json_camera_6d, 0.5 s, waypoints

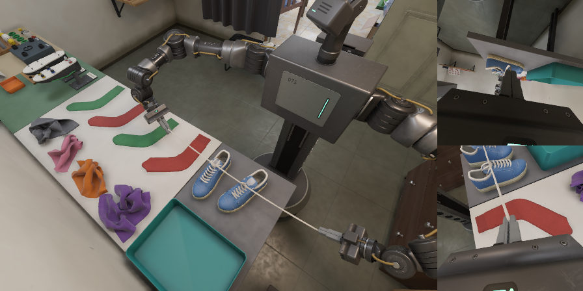R -242 -72 986, 52 81 27, -73 58 -36, 1. L 373 309 729, -63 -7 77, -60 67 -43, 0. Base. Camera 920, -4 -56 -83
{"right": {"position": [-0.242, -0.072, 0.986], "rotation": [0.452, 0.010, -0.892, -0.726, 0.585, -0.361], "gripper": 0.001}, "left": {"position": [0.373, 0.309, 0.729], "rotation": [0.491, 0.736, 0.466, -0.600, 0.673, -0.431], "gripper": 0.000}, "base": [0.000, 0.000, 0.000]}

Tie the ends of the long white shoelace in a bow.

{"right": {"position": [-0.261, -0.066, 1.019], "rotation": [0.454, 0.012, -0.891, -0.727, 0.583, -0.363], "gripper": 0.000}, "left": {"position": [0.374, 0.310, 0.729], "rotation": [0.490, 0.737, 0.465, -0.601, 0.673, -0.432], "gripper": 0.000}, "base": [0.000, 0.000, 0.000]}
